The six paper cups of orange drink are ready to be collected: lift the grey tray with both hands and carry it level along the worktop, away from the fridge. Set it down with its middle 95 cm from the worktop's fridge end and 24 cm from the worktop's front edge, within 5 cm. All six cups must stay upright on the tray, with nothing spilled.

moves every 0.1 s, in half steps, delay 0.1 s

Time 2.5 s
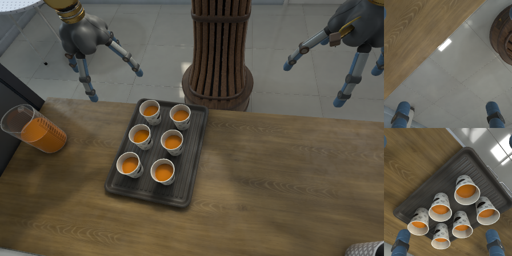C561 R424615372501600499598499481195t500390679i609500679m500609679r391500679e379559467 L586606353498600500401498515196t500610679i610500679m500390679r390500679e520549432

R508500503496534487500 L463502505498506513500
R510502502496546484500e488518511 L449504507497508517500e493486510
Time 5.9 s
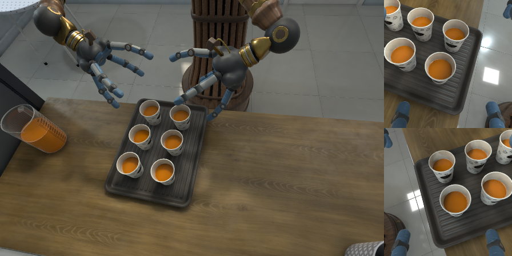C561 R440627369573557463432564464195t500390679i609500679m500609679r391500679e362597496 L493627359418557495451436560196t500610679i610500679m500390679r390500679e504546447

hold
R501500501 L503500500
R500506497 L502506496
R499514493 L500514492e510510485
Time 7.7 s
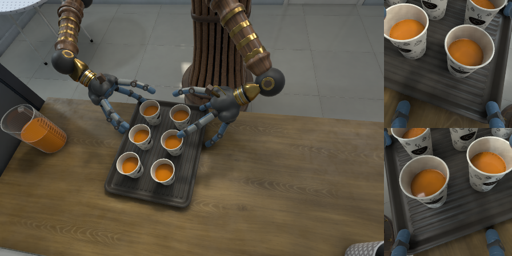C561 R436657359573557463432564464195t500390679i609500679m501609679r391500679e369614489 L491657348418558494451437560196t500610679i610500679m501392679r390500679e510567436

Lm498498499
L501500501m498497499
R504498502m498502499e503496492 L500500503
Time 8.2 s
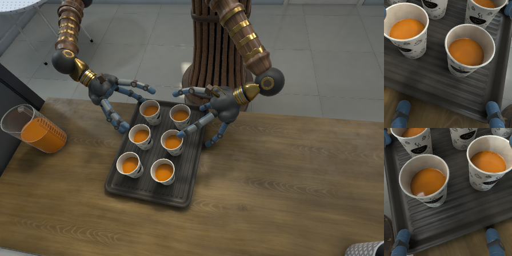C561 R436657359573557462432563464195t500390679i609500679m501608679r391500679e369613489 L491657348419558494451437560196t500610679i610500679m501392679r390500679e509567436

R521498499 L481496507m497497499
R523498498 L481498507
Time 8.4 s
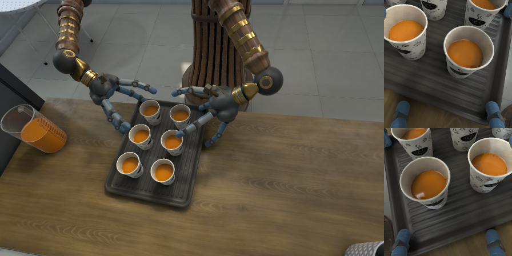C561 R437657359573557462432563464195t500390679i609500679m500610679r391500679e369613489 L490657348419558494451437560196t500610679i610500679m501390679r390500679e509567437

R521498499500500497500 L484498507501500504500
R521498499500498494500m499497501 L487498507501500507500
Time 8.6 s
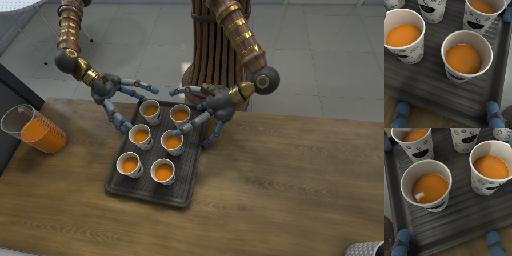C561 R439657359572558462431563464195t500390679i609500679m500613677r391500679e369612488 L488657349419558494451437560196t500610679i610500679m500388678r390500679e507567438

R517500500496498490500m500494503 L489500505501500510500m498503501
R514500500495498486500m500491504 L493500504501502516500m498506502
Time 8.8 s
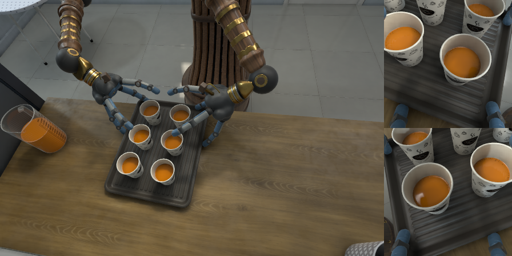C561 R440656358572557462431563464195t500390679i609500679m499617676r391500679e370613488 L487656349418557493451437560196t500610679i610500679m500384676r390500679e507567439

R513500502494498479500m501488505 L494498506501502521500m499508503
R511498500492498474500m501485506 L496498504504502524500m499511505e530510471
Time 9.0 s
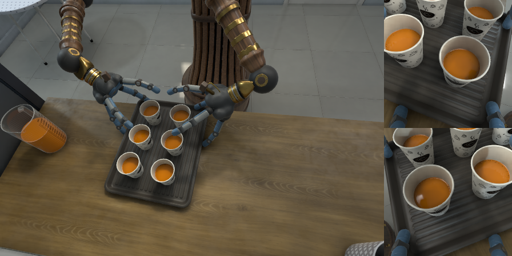C561 R440656359573555460432564464195t500390679i609500679m499619675r391500679e370615490 L486656349417555492452436560196t500610679i610500679m499382675r390500679e507567438

R510500502492496474500m501483507 L496498504505502528500m500513506
R511500500494494473500m501480508e528560501 L494500503505504528500m499515507
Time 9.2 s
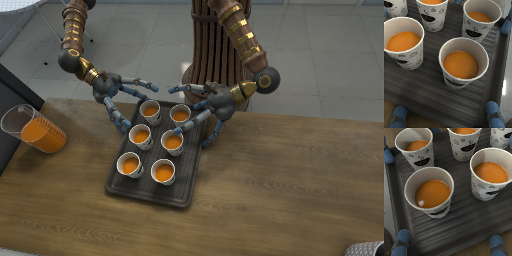C561 R440655359576549457435567463195t500390679i609500679m499621674r391500679e370619492 L487655350414550490455434560196t500610679i610500679m499381675r390500679e509566437

R516500499494494473500m500478509e530556497 L490502504504506527500m500518507
R518502499492494474500m500475510 L484502507504506527500m499520508
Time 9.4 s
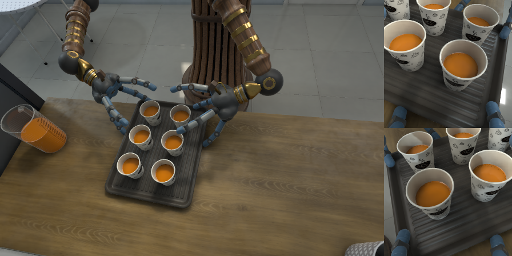C561 R439654359578543455440570462195t500390679i609500679m501621674r391500679e371625495 L488654349410543488459430559196t500610679i610500679m500381675r390500679e512567434

R524502499495492477500m499472510 L479502506505508526500m499522508
R523500501498492480500m498472510 L481500507505508520500m498523508
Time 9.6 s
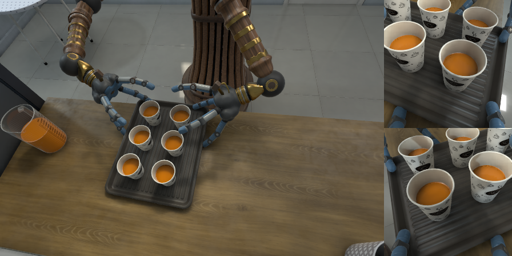C561 R439654359580539453442571461195t500390679i609500679m501619675r391500679e372627496 L488654349409539488461429559196t500610679i610500679m501382675r391500679e512567434

R521496502499492487500m497474508 L484498509504508513500m498522508
R518494505499492496500m498476508r497500499 L484494512501510507500m497521508r497500499
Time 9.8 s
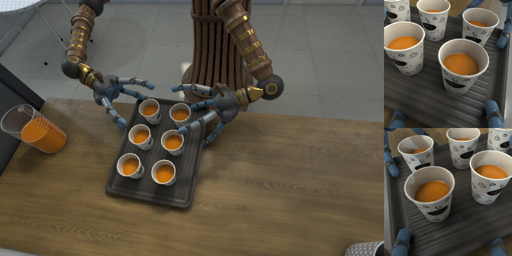C561 R440654358581535453446574460195t500390679i609500679m501613677r392500680e374630496 L488654349407536488464427558196t500610679i610500679m501386677r393500680e513568433

R518486508497492503500m498475508 L485488514499510501500m497522508r496500499
R517480509497492506500m498475508 L490482512496508498500m497524508r495500498
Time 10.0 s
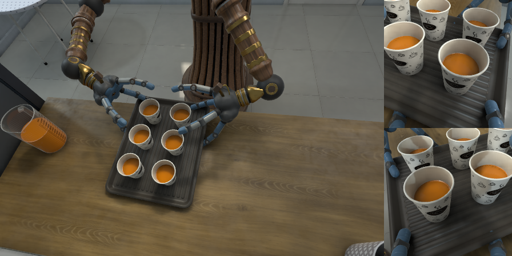C561 R440654358581536454445573460195t500390679i609500679m500613677r392499680e373629496 L488654349408536488464427559196t500610679i610500679m501385676r393500680e513567433

R514482506496492501500m501474508r497503499 L490484510496508501500m500525508r495499498
Rm504474508r497503499 L491488505m503526508
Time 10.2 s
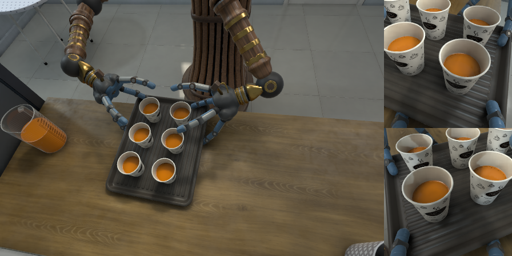C561 R440653359580539454442571460195t500390679i609500679m495612678r391498679e372626496 L487653350409540489462429560196t500610679i610500679m494386677r391502679e511566435

Rm504474507r497503499 Lm504526508r497497498
Rm505474507r497504499 Lm504526508r497497499
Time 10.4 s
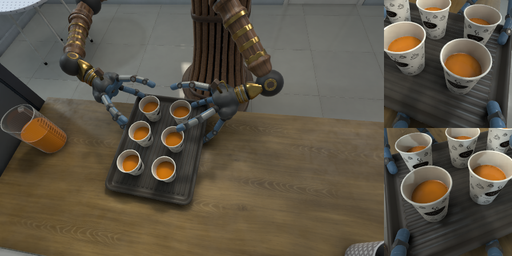C561 R440653360580539455442571459195t500390679i609500679m495612678r391498679e372626496 L487652350409540489462429560196t500610679i610500679m494387677r390502679e511566435

R513492502m506474507 Lm505526508r498497499
Rm507474507 Lm506527508
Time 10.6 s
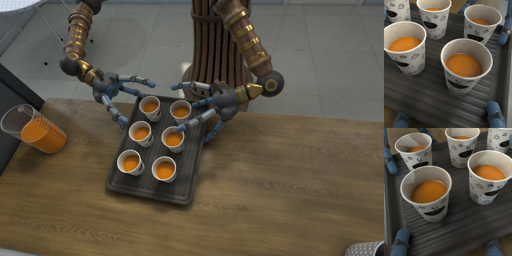C561 R440653359580539455443571460195t500390679i609500679m495610678r390499679e372626496 L488653350409539489462429560196t500610679i610500679m494387677r389501678e511566435

Rm508474507 Lm507527508
Rm509474507 Lm508527508r499497500
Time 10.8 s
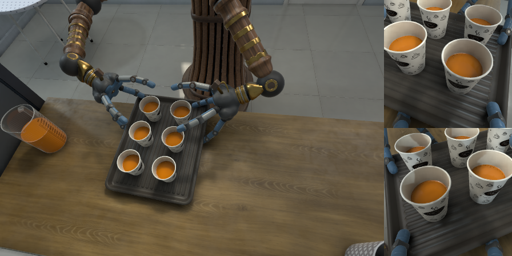C561 R440653359580539455443571460195t500390679i609500679m495610678r390500679e372626496 L488653350409540489462429560196t500610679i610500679m494388678r389500678e511566435

Rm510474507r497503498 Lm509527508
Lm510527508
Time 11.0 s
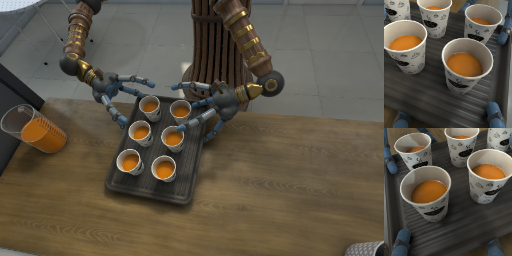C561 R440653359580539455443571460195t500390679i609500679m497610679r391500679e372626496 L488653350409540489462429560196t500610679i610500679m495389678r390500678e511566435

Rm509474507 Lm510527508
Lm509526507
